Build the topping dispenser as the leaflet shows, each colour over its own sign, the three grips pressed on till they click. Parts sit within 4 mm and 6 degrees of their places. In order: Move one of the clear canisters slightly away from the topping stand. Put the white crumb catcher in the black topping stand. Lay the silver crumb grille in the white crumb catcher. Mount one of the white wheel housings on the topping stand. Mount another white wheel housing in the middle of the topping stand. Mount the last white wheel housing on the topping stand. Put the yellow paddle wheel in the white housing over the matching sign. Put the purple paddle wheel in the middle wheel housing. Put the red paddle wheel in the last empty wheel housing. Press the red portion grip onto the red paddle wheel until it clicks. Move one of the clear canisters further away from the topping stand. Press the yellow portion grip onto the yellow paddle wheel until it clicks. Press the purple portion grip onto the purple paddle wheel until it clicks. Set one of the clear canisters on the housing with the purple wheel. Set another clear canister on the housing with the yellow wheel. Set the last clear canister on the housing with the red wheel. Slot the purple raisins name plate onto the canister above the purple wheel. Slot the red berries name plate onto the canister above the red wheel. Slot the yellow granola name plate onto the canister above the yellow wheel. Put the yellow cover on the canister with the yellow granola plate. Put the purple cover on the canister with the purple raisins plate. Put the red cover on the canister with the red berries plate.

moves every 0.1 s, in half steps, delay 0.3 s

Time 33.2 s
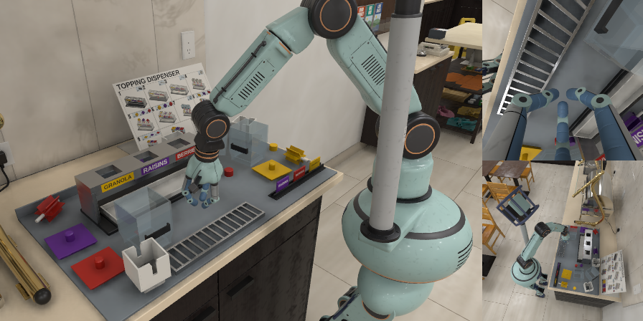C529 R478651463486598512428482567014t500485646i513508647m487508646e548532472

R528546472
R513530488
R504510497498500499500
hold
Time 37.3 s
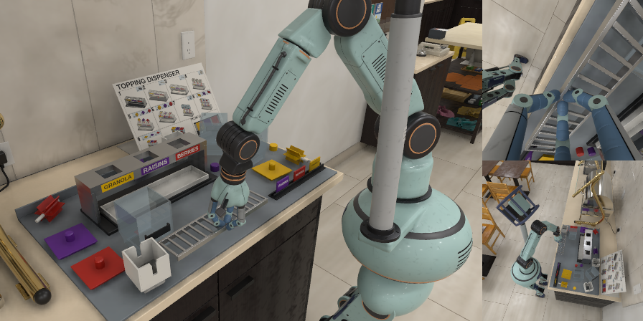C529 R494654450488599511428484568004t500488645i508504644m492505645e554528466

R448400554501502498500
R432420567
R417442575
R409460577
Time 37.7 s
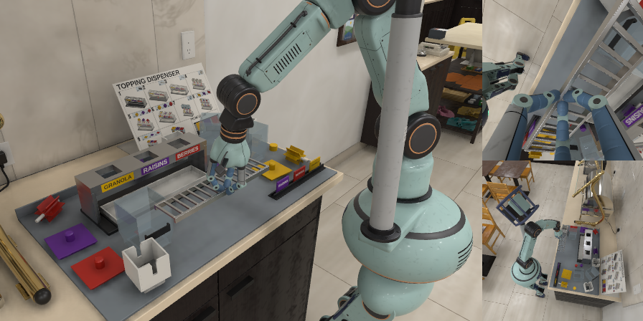C529 R491626456488599511428484568004t500488645i508505645m492505645e568519473

R405478582
R405498582
R410518575
R420536565
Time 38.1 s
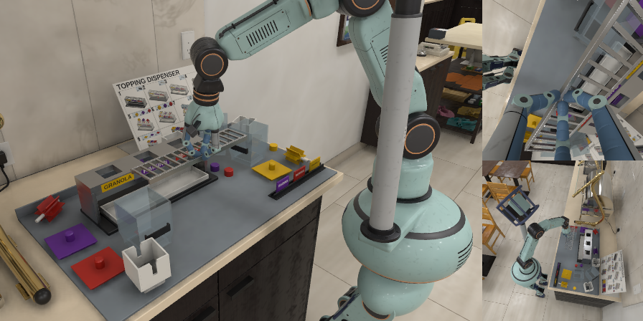C529 R473614472490599510428485568004t500488645i508505645m492505645e558525478

R448552541
R477560515
R497564496t500524484i468484471
R507566490
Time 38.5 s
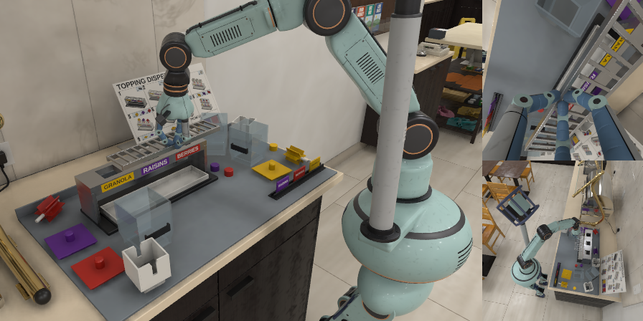C529 R456618486490599510428486568004t500488645i508505645m492505645e546534481

R507572495
R503578499
R499574502
R493564505
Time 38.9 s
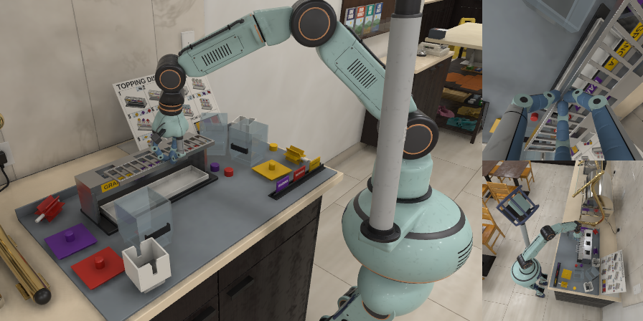C529 R454632487490599511429485568004t500488645i508505645m492505645e541539482

R479558519
R466552532
R461546536
R465538534
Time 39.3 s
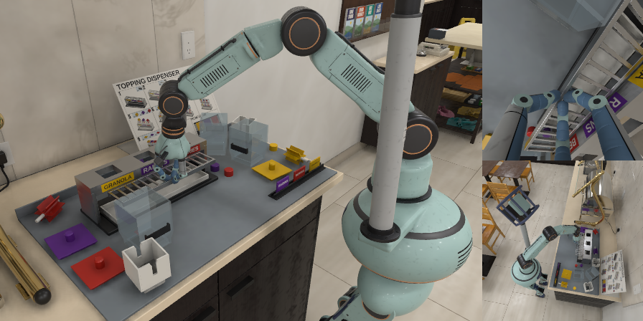C529 R453648488489599511429485568004t500488645i508505645m492505645e536545482

R479520519
hold
hold
hold
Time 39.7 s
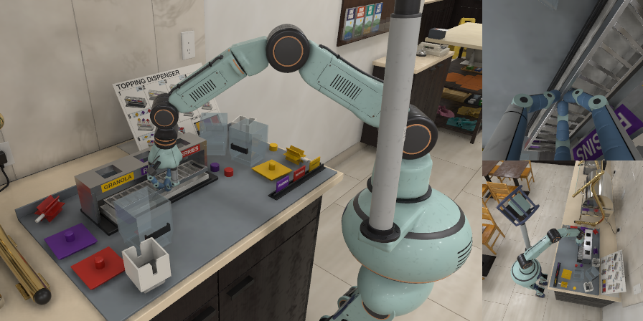C529 R446658495490599511429485568004t500488645i508505645m492505645e529555485

Rt500523485i467484471m533484471
hold
hold
R500500500
R501504498
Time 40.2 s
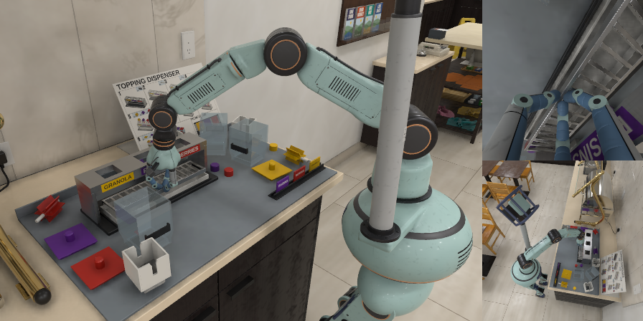C529 R445659496489599511429485568004t500488645i508505645m492505645e528556486

R501508498
R501510498
R500510500
R500508500
R500504500
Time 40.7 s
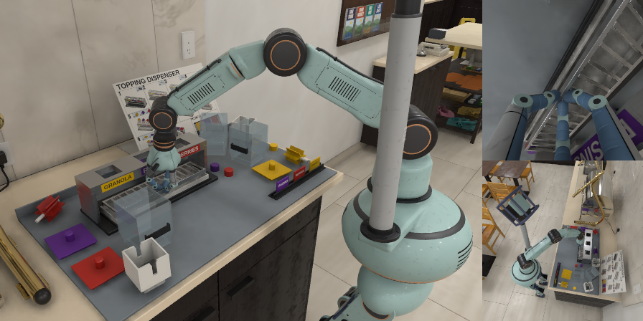C529 R445660495489599511429485568004t500488645i508505645m492505645e528557486

hold
hold
Rt500516491i475488481m525488481
Rt500505498i492496496m508496496
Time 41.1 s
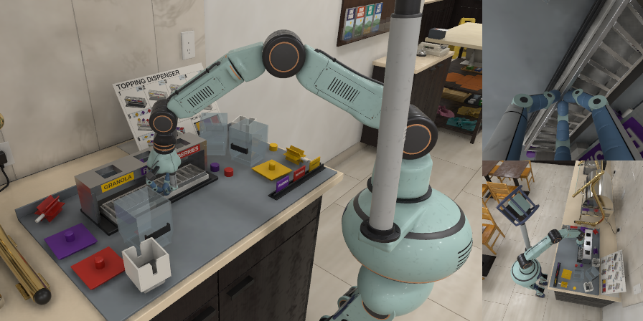C529 R445661495489599511429485568004t500488645i508505645m492505645e527558486

Rt500499500i501500500m499500500
Rt500497500i503501500m497501500
R500502500t500494500i505502499m495502499
Rt500492501i508503500m492503500
Ri508504501m492504501
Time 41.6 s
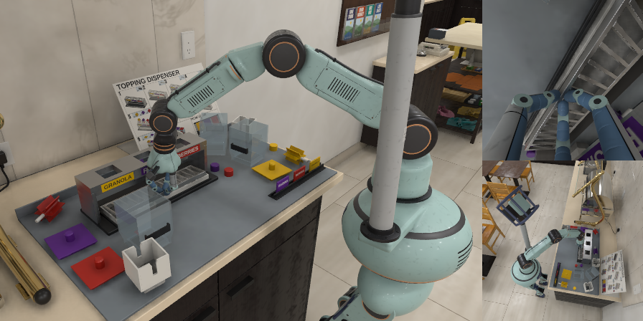C529 R445661495489599511429485568007t500487645i509506646m491507646e527558486

Rt500497501i505503501m495503501
Ri502501501m498501501
Rt500500501
hold
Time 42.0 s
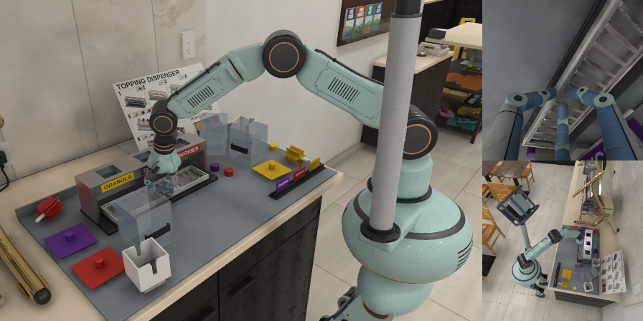C529 R445662495489599511429484568022t500480646i516509645m484509646e527558486

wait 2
R508474493
R517448484
R524444479
R522456480
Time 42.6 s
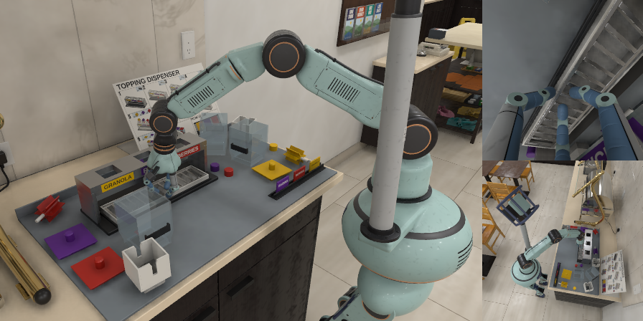C529 R445661495489599511429485568026t500479647i518510646m482511647e527558486

R514474487
hold
hold
hold
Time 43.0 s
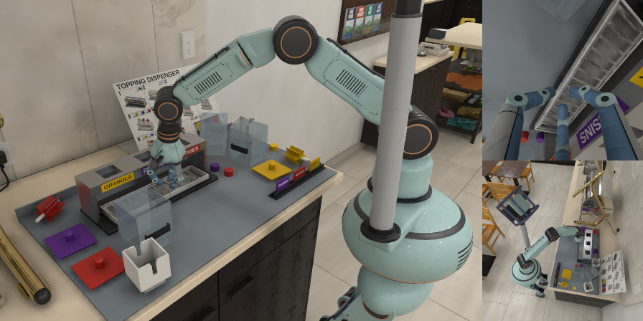C529 R450650491489599511429484568026t500479647i518510646m482511647e533549484

R513478497499504502500t500494500i505503500m495503500
R530454499497508501500t500482500i516509500m484509500
R546444524497514501500t500471500i525515500m475514500
R557448556496518498500t500468500i529517500m471516500
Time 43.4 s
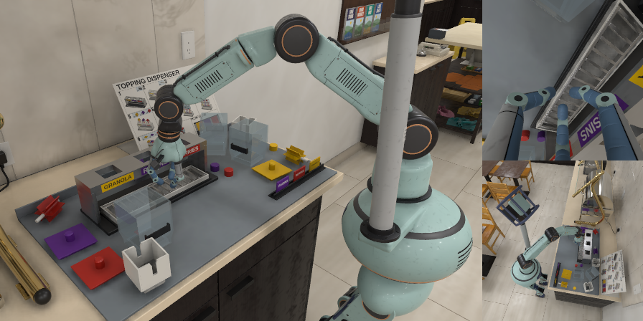C529 R450650491489599511429484569026t500479647i518510646m482511647e533548483

R558454584496522500500i521512500
R557462599496526500500
R555470604494530499500
R553476608495532497500
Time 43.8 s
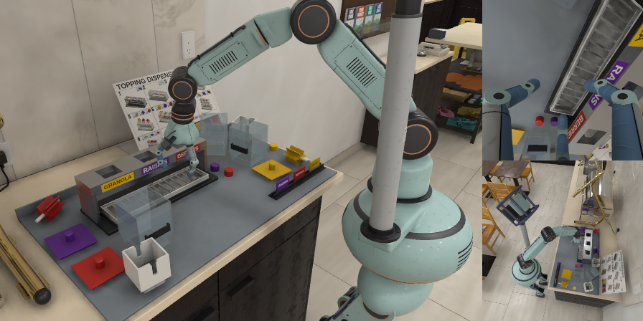C529 R461638498489599510437486576086t500447647i544525647m457525647e542538486

R551478611495536497500
R551482611495536497500
R547486614496536500500
R547490611496538500500
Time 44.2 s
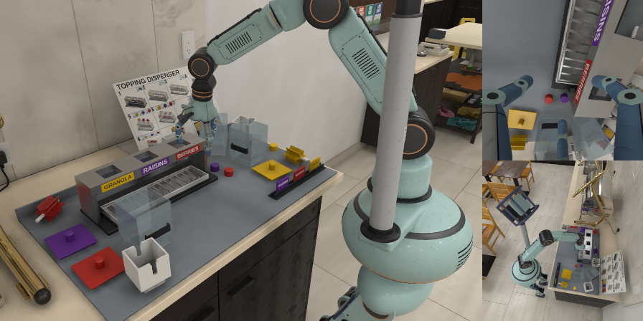C529 R473632521492599508456489589102t500441647i551529647m449529647e552531496

R547492611496538498500
R546494613495536497500
R545498615495536497500
R545502615497536496500
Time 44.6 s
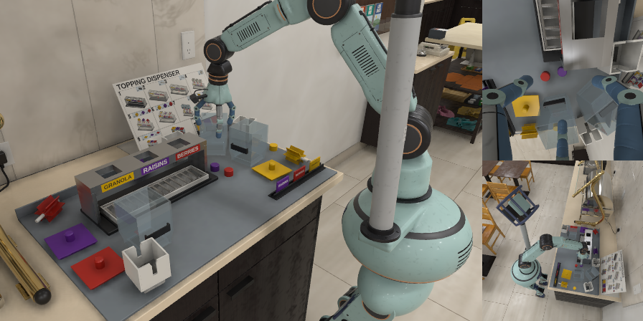C529 R483629546493600505483494598102t500441647i551529647m449529647e557530505

R544506612497534496500
R543508614499532497500
R545516615499532497500
R541524609498528499500
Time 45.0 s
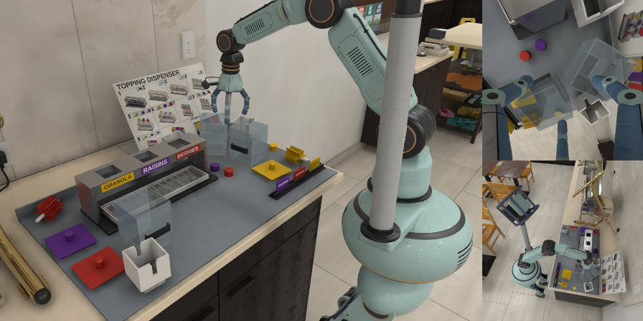C529 R493629570497600503510498599102t500441647i551529647m449529647e559535517

R536536601498524499500
R531548585499520497500
R520554553501514498500
R508550524500508500500
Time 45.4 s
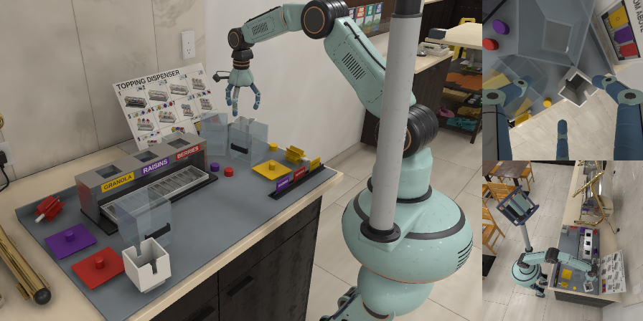C529 R504634597498600500534500594102t500441647i551529647m449529647e559547534

R504530506500504500500
hold
hold
R498500499
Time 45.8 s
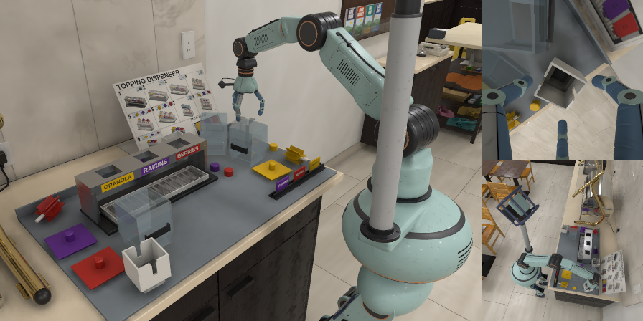C529 R507643605499600499541501591102t500441647i551529647m449529647e558555540

hold
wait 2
R500514500
R501530498
R501538498
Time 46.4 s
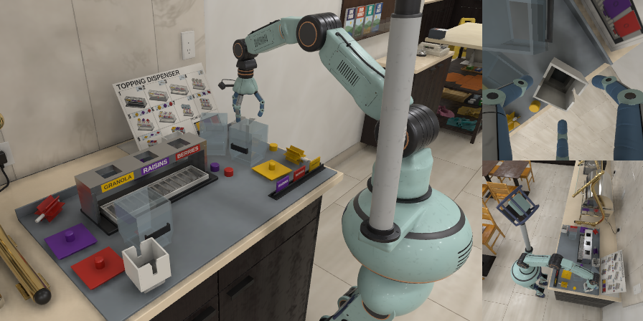C529 R507644605499600500541500591102t500441647i551529647m449529647e558555540

R500538500
R500540500
R500540500
R500536500
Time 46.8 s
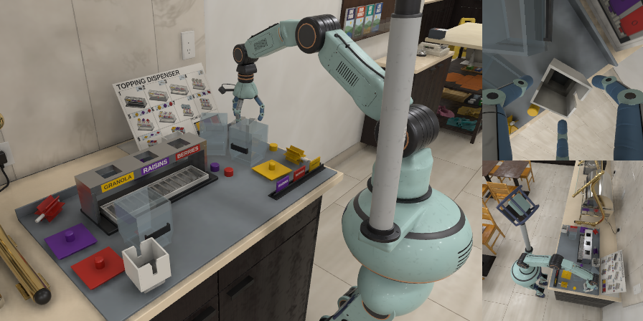C529 R507650604499600500541500591102t500441647i551529647m449529647e557558541

R500530500503500499500
R500520500
R500506500500500500500
hold
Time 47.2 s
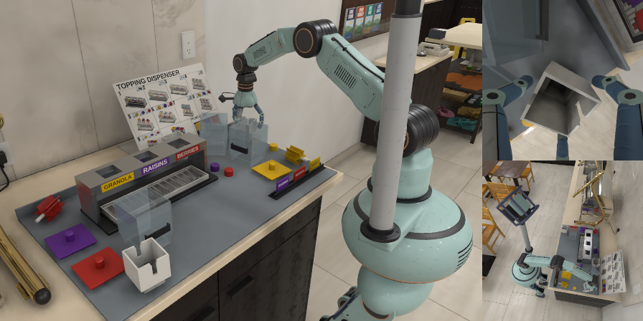C529 R507657605500600500541500591102t500441647i551529647m449529647e556560542

hold
Rt500506500i496498500m504498500
hold
Ri496498500m504498500
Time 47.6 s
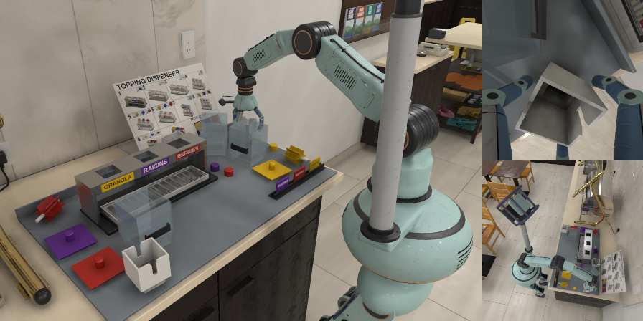C529 R507660605500600500541500591102t500441647i551529647m449529647e556561543

Ri496498500m504498500
Ri496498500m504498500
Rt500501500i496497500m504498500
Rt500497500i496497500m504498500
Rt500501500i497498500
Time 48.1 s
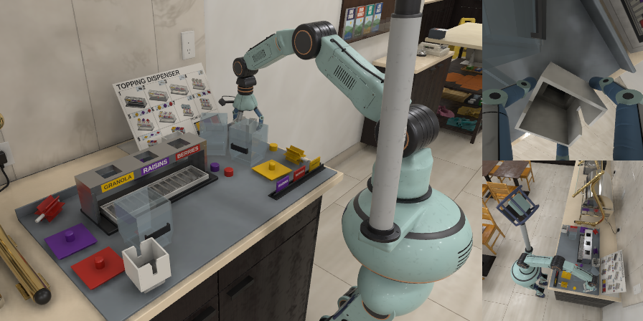C529 R507660605500600500541500591091t500446647i546527647m454527647e556561543

Rt500508500i488494499m512493499
Rt500518498i477488496m523487496
Rt500523496i470484492m530484492
hold
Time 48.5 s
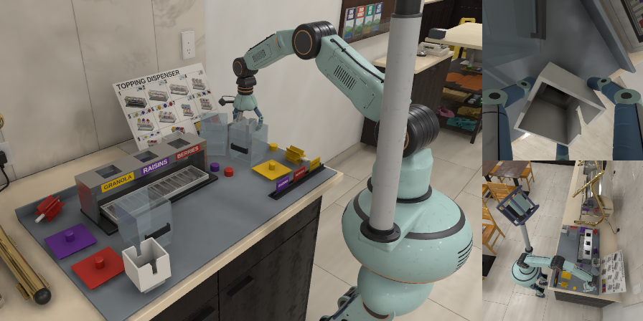C529 R507660605500600500541500591088t500446647i545525647m456525647e556561543

Rm530485492
hold
Ri471485492
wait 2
R500468500500498500500
R500432500500492500500
R500402500500484500500
R500392500500478500500
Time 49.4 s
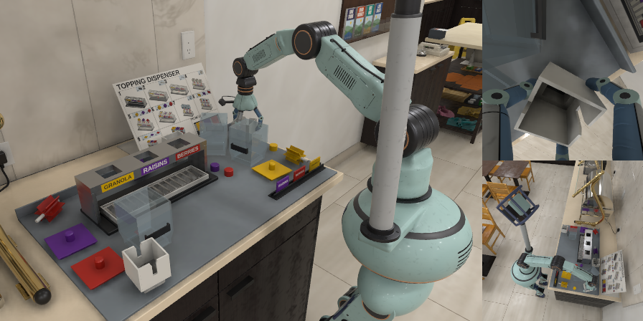C529 R507660605500600500541500591082t500451647i543524647m457523647e556561543

R497394496500476500500
R491410487500476500500
R470424462498470499500
R451436437498466499500i470486492m530486492
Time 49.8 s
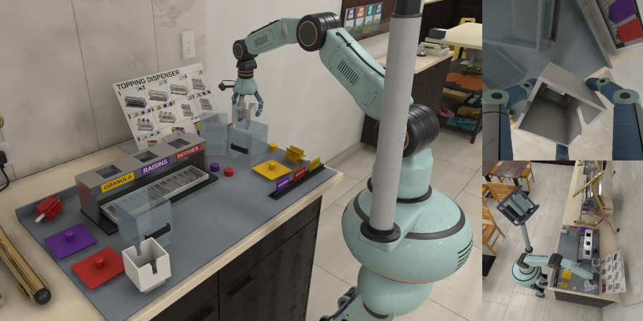C529 R507641605499600501531499595082t500451647i543524647m457523647e558553539

R436448418501462498500
R430462408501460498500
R426472404500456500500
R427480405498456499500
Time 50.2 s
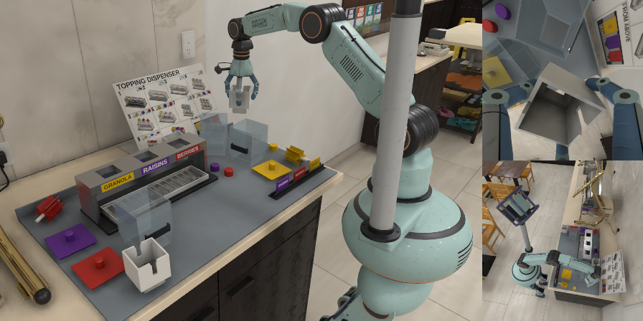C529 R501624597499600500509500600082t500451647i543524647m457524647e558547533

R426486402498456499500
R425492401500456500500
R424496403499458502500
R424500403497460501500
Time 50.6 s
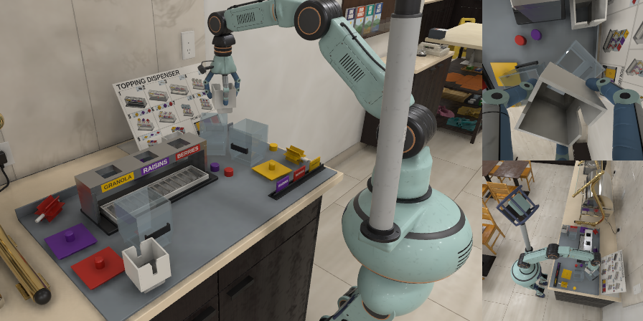C529 R485617577500600501477499597082t500451647i543524647m457524647e552543523

R426506404498464499500
R426514404500466500500t500519497m531487492
R432522409499472502500
R444528424499478502500
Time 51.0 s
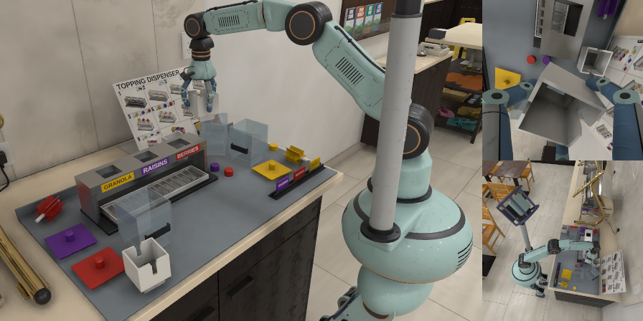C529 R469616555500600501448499585082t500451647i543524647m457524647e545545514

R463536450500486500500
R480538477500492500500
R491524491
hold
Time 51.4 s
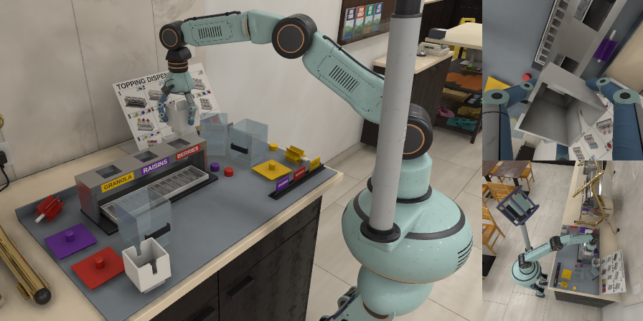C529 R454620536500600501430499572082t500451647i543524647m457524647e535552506

hold
R502500501
Ri469487492
hold
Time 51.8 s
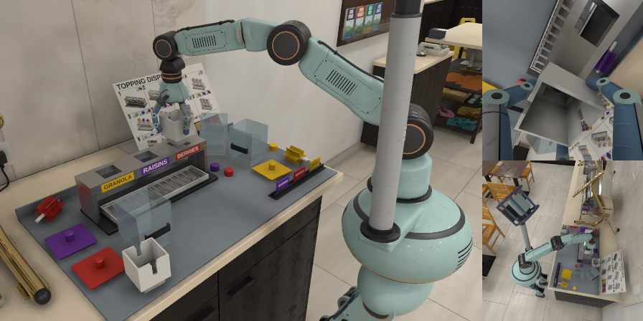C529 R451626533500600501428499569082t500451647i543524647m457524647e533555505

hold
R500500500
R501502498
R501506498
R501510498
R500512500
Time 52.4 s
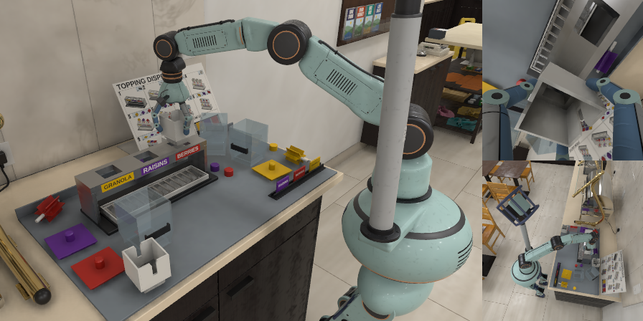C529 R451626533500600501428499569082t500451647i543524647m457524647e533555505

R500512500
R502510501
R502510501i469487492m532488492
R500510500
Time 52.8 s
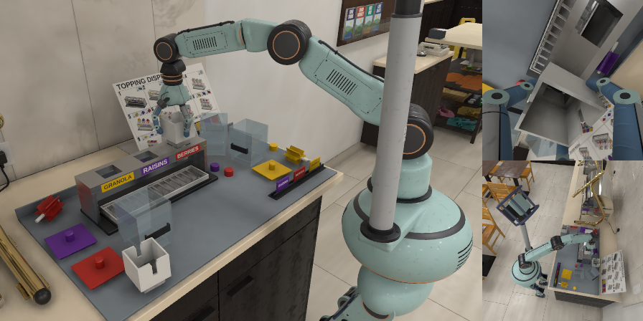C529 R451628532500600501428499569082t500451647i543524647m457524647e533555505

R500512500
R500512500
R500510500
R500510500
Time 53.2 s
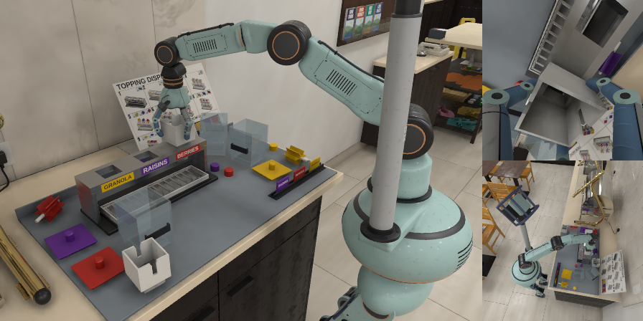C529 R452630533500600501428499569082t500451647i543524647m457525647e533555505

R500510500
R500508500
hold
Ri468488492
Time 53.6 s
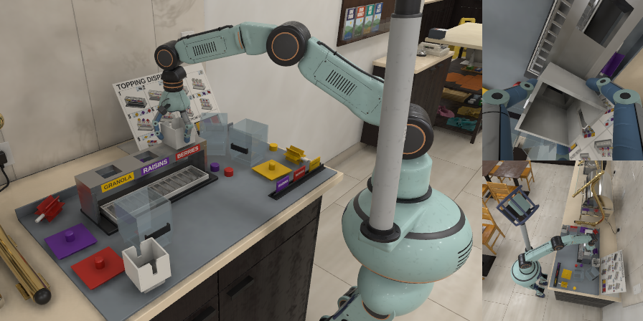C529 R452633533500600501428499569082t500451647i543524647m458525647e533556505

hold
Rt500517497i471487492m529486492
Rt500508499i485494498m515494498
R500500500t500499500i500500501m500500501
Rt500498500i502501500m498501500
R500498500t500496500i503502500m497502500
R500496500t500493500i505503500m495503500
R500492500i505503500m495503500
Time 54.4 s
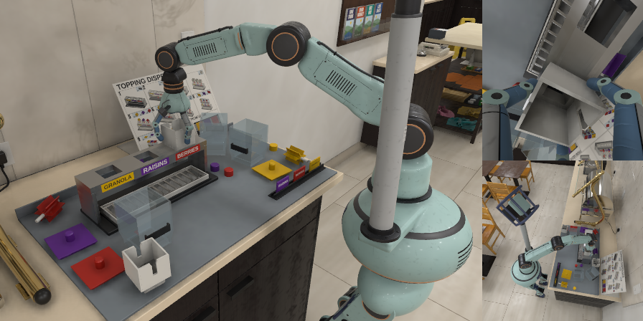C529 R452633533500600501428499569085t500450647i544525647m456525647e533556505

R500476500t500497500i503502500m497502500
R500454500i500501500
R500442500
R501438498
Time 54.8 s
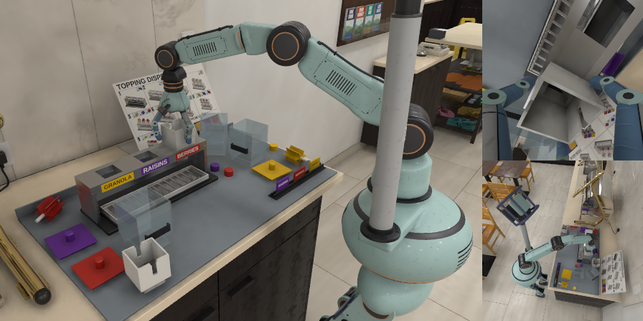C529 R452632533500600501428499569097t500443647i549528647m451528647e533556505

R505444494
R512448490
R511462492
R505482496
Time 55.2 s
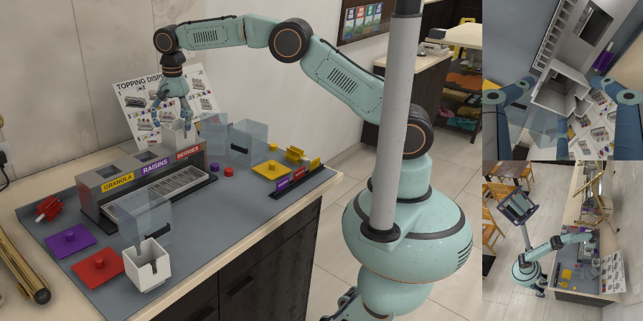C529 R452620532500600501428499569097t500444647i549529647m451528647e534554504

R501498498
hold
R500500500
B500501500
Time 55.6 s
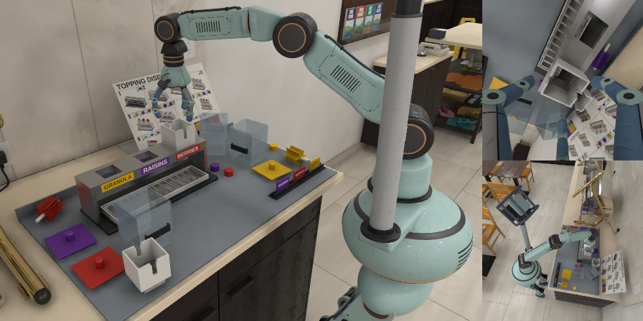C529 R454613531500600501428499569097t500444647i549529647m451528647e536550503

B500504500
B501508500
B501512500
B502516500
B502520500
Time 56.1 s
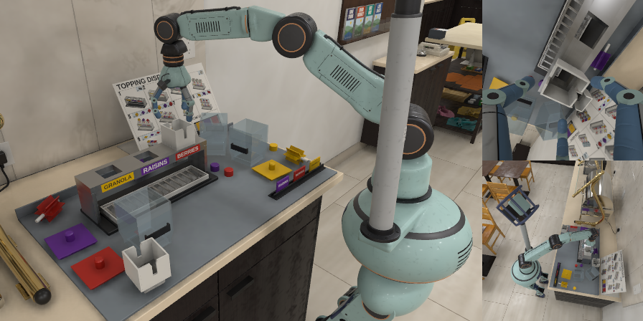C529 R453613530500600501428499569097t500444647i549529647m451528647e536550503

B502523500
B502526499
B503529499
B503532500
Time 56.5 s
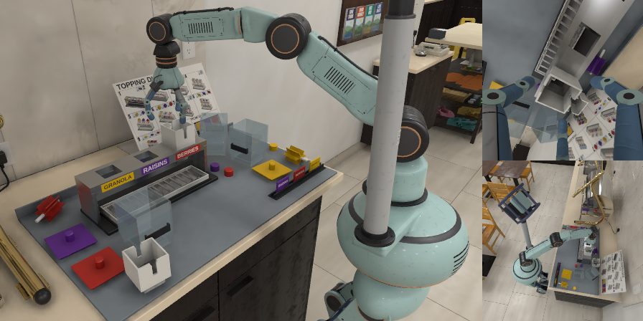C529 R448613526500600501428499569097t500444647i549529647m451528647e530550499

B503534500
B503536500
B503536500
B504537500
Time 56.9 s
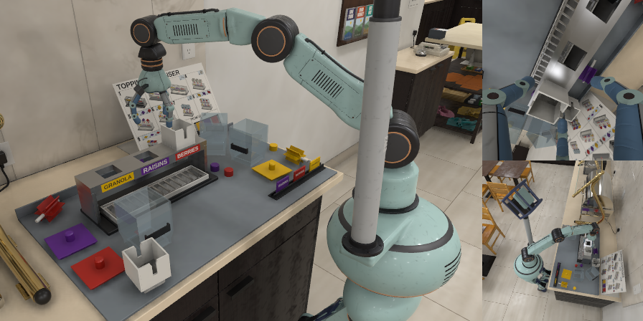C529 R439613518500600501428499569097t500444647i549529647m451528647e521550491

B504539499
B504538499
B503538500
B503537500
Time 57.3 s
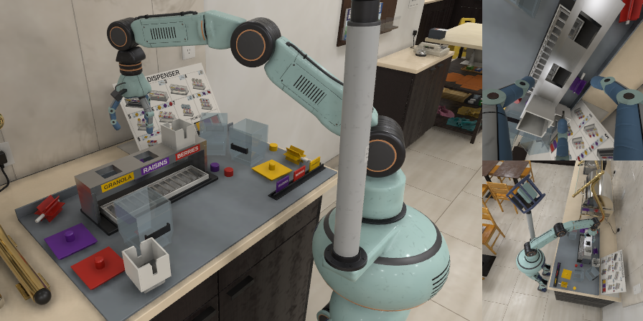C529 R427613508500600501428499569097t500444647i549529647m451528647e509550480

B503536500
B503534499
B503532499
B503530500
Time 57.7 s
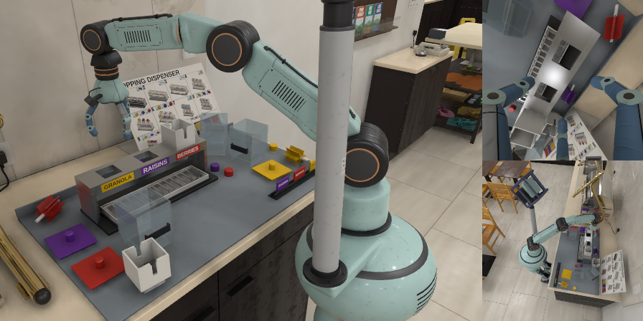C529 R414613497500600501428499570097t500444647i549529647m451528647e496550469

B503528500
B502524500
B502520500
B502517500
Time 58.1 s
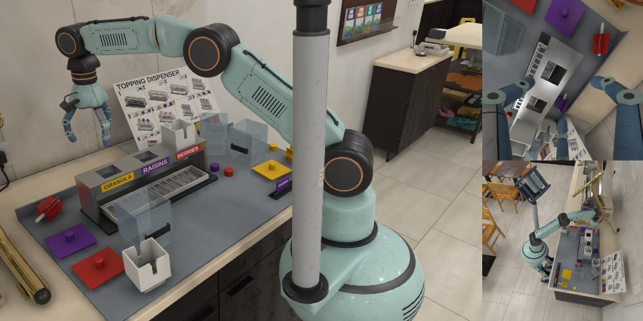C529 R403613488500600501428499570097t500444647i549529647m451528647e485550460

B501513500
B501510500
B500506500
hold
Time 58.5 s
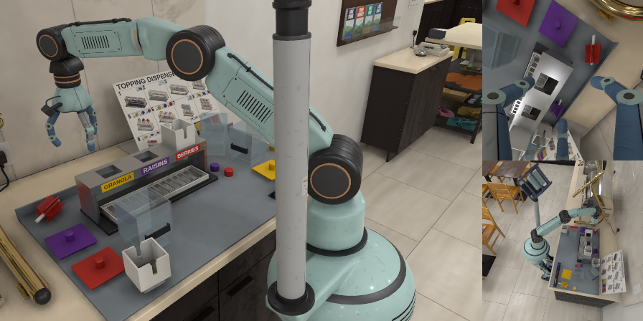C529 R396613482500600501428499570097t500444647i549529647m451528647e478550454

hold
hold
hold
hold
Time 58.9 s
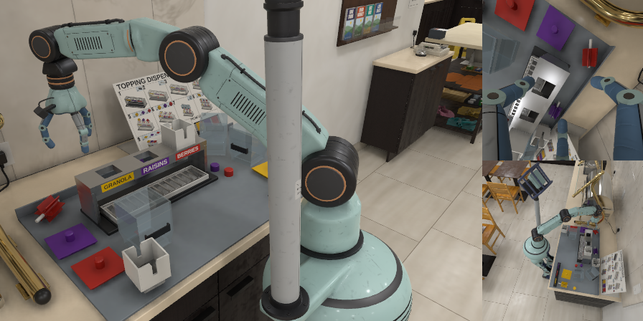C529 R394613479500600501428499570097t500444647i549529647m451528647e476550452

hold
hold
R510484516500506500500t500497500i502501500m498501500
R522472536500512500500
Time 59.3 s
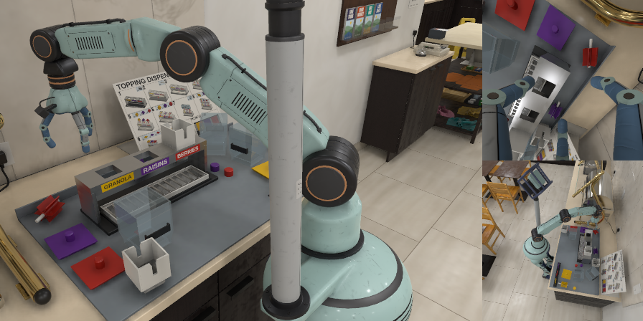C529 R394613480500600501428499570097t500444647i549529647m451528647e476550452

R539474565500522500500
R551484584500530500500
R560494598500538500500
R563502602500544500500
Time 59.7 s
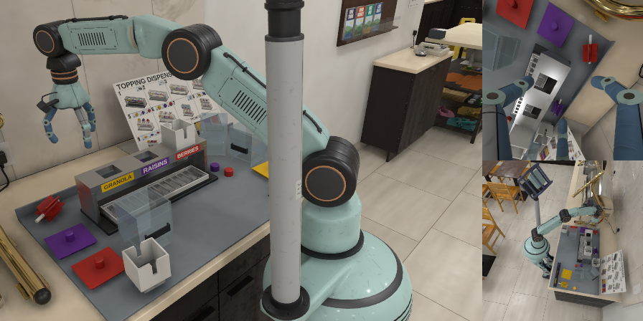C529 R396610483500600501431499573100t500442647i550529647m450529647e478549453

R564508604500550500500
R563514602500550500500
R563520602500554500500
R563522602500556500500
